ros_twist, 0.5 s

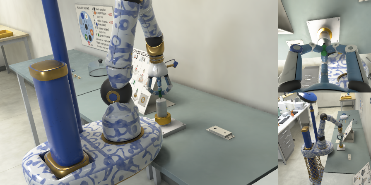R 339 133 165, 0 1 -100, -59 -81 -1, 10, tips 0 -14 132, 10 6 132, -12 6 132. Base. Camera -465 -1018 715, 49 80 -35, 82 -55 -12

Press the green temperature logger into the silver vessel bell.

twist: {linear: {x: 0.001, y: -0.001, z: -0.026}, angular: {x: 0.00, y: 0.00, z: 0.00}}
gripper: {position: 0.000}
thumb: {thumb_x: 0.000, thumb_y: 0.000, thumb_z: 0.000}
index: {index_x: 0.000, index_y: 0.000, index_z: 0.000}
middle: {middle_x: 0.000, middle_y: 0.000, middle_z: 0.000}
cmd_vel: {linear: {x: 0.000, y: 0.000}, angular: {z: 0.000}}
